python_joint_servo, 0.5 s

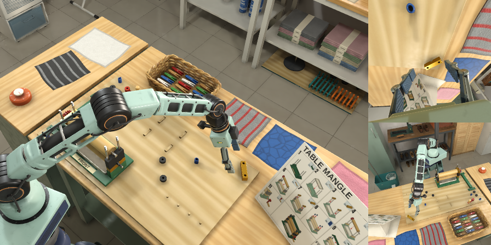R joints 48 55 6 65 -28 46 -124, 490 -555 105, 3 -38 -93, 99 10 -1, 92. Torso joints 415. Base. Camera -270 -619 1253, 58 20 -79, 37 -93 3
arm.servo_j([0.842, 0.965, 0.113, 1.127, -0.481, 0.803, -2.173])
arm.gripper.move(0.092)
torso.move(0.415)
base.move(0.000, 0.000, 0.000)

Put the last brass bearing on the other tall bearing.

arm.servo_j([0.971, 1.085, 0.245, 0.974, -0.492, 0.763, -2.546])
